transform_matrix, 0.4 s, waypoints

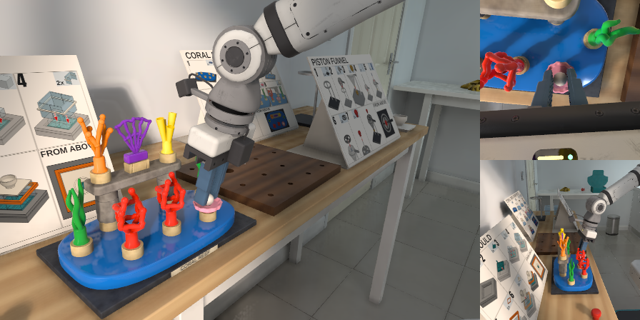R 518 137 922, 26 5 -96, 17 -99 0, 19. Base. Camera 164 491 1161, 60 -73 -34, -77 -64 4
matrix: 0.951 0.165 0.263 0.518 0.158 -0.986 0.047 0.137 0.267 -0.003 -0.964 0.922; gripper: 0.019
base: 0.000 0.000 0.000

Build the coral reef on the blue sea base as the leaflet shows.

matrix: 0.951 0.165 0.263 0.517 0.158 -0.986 0.047 0.137 0.267 -0.003 -0.964 0.922; gripper: 0.032
